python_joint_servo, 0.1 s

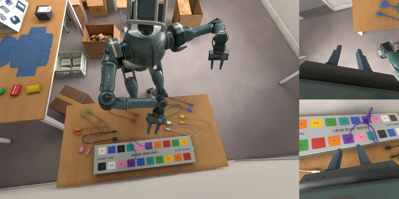R joints 91 24 -102 101 -132 99 89, 544 -148 124, 56 -44 -70, -30 -90 32, 42. L joints 120 98 -88 136 -89 103 0, 315 398 256, 35 13 -93, -53 -79 -31, 42. Torso joints 304. Base. Camera 697 -267 1045, -37 18 -91, 36 93 4
right.servo_j([1.584, 0.421, -1.773, 1.759, -2.308, 1.732, 1.550])
right.gripper.move(0.042)
left.servo_j([2.092, 1.707, -1.535, 2.366, -1.548, 1.803, 0.005])
left.gripper.move(0.042)
torso.move(0.304)
base.move(0.000, 0.000, 0.000)

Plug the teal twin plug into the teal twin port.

right.servo_j([1.619, 0.404, -1.763, 1.764, -2.214, 1.755, 1.402])
